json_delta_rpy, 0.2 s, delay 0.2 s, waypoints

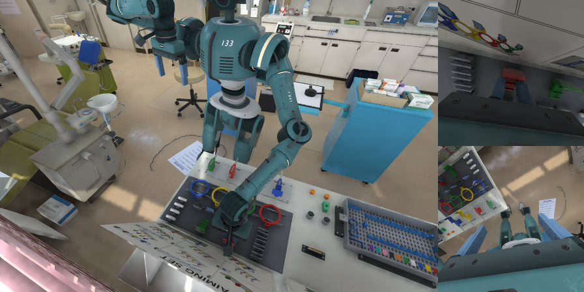R 352 -4 1228, 0 0 -100, 0 -100 0, 110. L 543 406 847, 1 0 -100, 26 -97 0, 21. Base. Camera 780 549 1533, -57 -46 -69, -63 78 0

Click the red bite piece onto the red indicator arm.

{"right": {"position": {"x": 0.0, "y": -0.1, "z": -0.5}}, "left": {"position": {"x": -15.7, "y": -12.4, "z": 30.0}, "grip": 0.00}, "base": {"forward": -0.6, "left": -0.1, "turn_left": 0.0}}
